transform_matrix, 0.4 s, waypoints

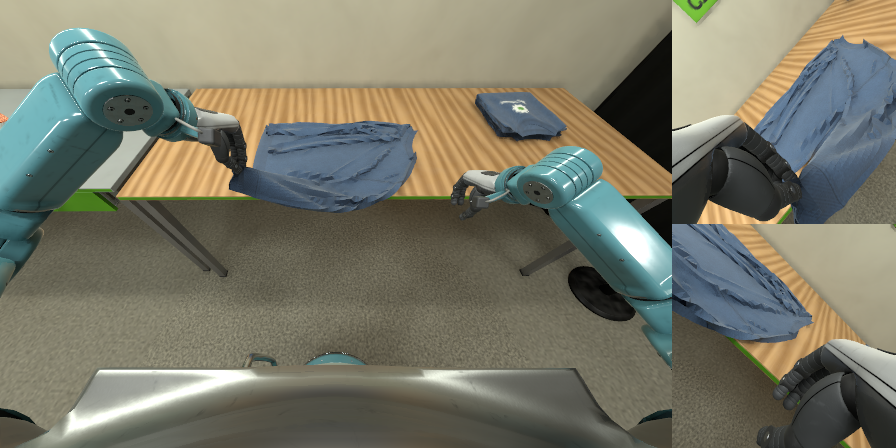R 471 -301 164, 0 0 -100, 100 2 0, 30, tips 15 24 125, 21 69 126, 4 69 126. L 477 197 284, 0 0 -100, -98 17 0, 0, tips 16 -44 123, 19 -57 125, 4 -51 123. Base. Head 0 55. Camera 127 0 585, 57 0 -82, 0 -100 0
right matrix: -0.015 1.000 -0.001 0.471 1.000 0.015 -0.002 -0.301 -0.002 -0.001 -1.000 0.164; gripper: 0.030; thumb: 0.015 0.024 0.125; index: 0.021 0.069 0.126; middle: 0.004 0.069 0.126
left matrix: -0.175 -0.985 0.001 0.477 -0.985 0.175 -0.003 0.197 0.002 -0.001 -1.000 0.284; gripper: 0.000; thumb: 0.016 -0.044 0.123; index: 0.019 -0.057 0.125; middle: 0.004 -0.051 0.123
base: 0.000 0.000 0.000
head: 0.001 0.961

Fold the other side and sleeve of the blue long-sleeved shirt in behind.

right matrix: -0.015 1.000 -0.003 0.472 1.000 0.015 -0.002 -0.301 -0.002 -0.003 -1.000 0.163; thumb: 0.015 0.024 0.124
left matrix: -0.174 -0.985 -0.001 0.478 -0.985 0.174 -0.003 0.197 0.003 0.000 -1.000 0.284; thumb: 0.019 -0.069 0.109; index: 0.020 -0.035 0.115; middle: 0.005 -0.044 0.120
base: 0.058 0.003 0.001
head: -0.001 0.961
